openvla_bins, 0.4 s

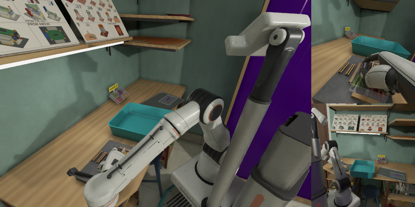R -230 311 700, -41 58 71, 36 -61 71, 0, tips 46 111 134, 41 156 172, 8 57 91, -14 54 83, -32 54 75. Base. Camera 652, 4 -87 -49

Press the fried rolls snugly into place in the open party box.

128 131 129 128 128 128 0 128 128 128 128 128 128 128 128 128 128 128 128 129 127 129 128 128 128
